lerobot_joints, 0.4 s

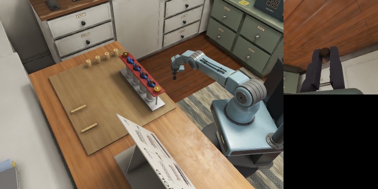R joints 64 97 -15 42 9 31 5, 294 -656 353, 1 -28 -96, 100 5 0, 14. Torso joints 324. Camera 640 693 1703, -4 -64 -76, -100 7 -2
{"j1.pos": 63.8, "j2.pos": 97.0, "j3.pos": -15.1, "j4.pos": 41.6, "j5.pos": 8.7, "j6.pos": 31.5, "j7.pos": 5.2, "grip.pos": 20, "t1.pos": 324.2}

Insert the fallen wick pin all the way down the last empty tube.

{"j1.pos": 63.9, "j2.pos": 98.0, "j3.pos": -15.2, "j4.pos": 40.3, "j5.pos": 8.5, "j6.pos": 31.9, "j7.pos": 5.4, "grip.pos": 12, "t1.pos": 369.9}
